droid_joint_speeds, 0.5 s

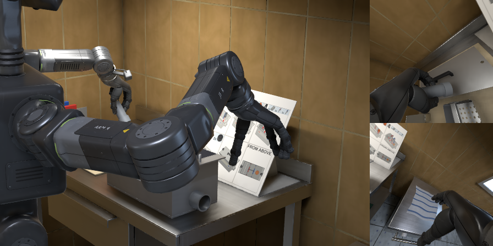R joints 124 77 -103 120 80 -76 44, 427 -333 274, 0 0 -100, 100 0 0, 96, tips 15 -12 123, 21 106 124, 4 106 125, -13 107 122, -28 104 102. L joints 92 75 -94 81 61 -61 38, 505 588 139, -8 14 -99, -89 -46 0, 26, tips 15 -27 124, 24 -68 125, 7 -68 125, -10 -42 56, -22 -41 51. Torso joints 322. Base. Camera -317 -1337 723, 47 83 -29, 87 -49 1

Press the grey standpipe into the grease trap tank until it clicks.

[0.00, 0.00, 0.00, 0.00, 0.00, 0.00, 0.00, 0.00, 0.000, 0.000, 0.000, 0.000, 0.000, 0.000, 0.000, 0.000, 0.000, 0.000, 0.000, 0.000, 0.000, 0.000, 0.000, -0.03, -0.10, -0.12, 0.01, -0.55, -0.39, 0.02, 0.88, 0.000, 0.000, 0.000, 0.000, 0.000, 0.000, 0.000, 0.000, 0.000, 0.000, 0.000, 0.000, 0.000, 0.000, 0.000, 0.000, 0.000, 0.000, 0.000]
